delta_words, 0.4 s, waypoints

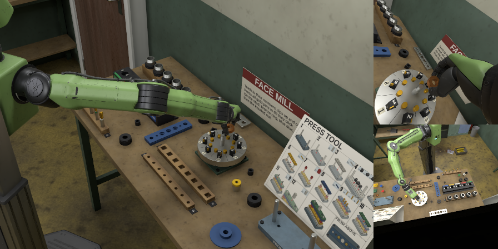R 149 1112 1386, 14 98 17, 36 -21 91, 31, tips 15 23 124, 25 68 126, 6 69 126, -10 43 56. Base. Camera 2063, 0 62 78, 100 1 0

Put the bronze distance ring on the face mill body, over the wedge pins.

R left 21 down 6 tipnear 9 ccw 6 tipleft 7 close 14t501515497i499493499m500493497r500500500 B500500500
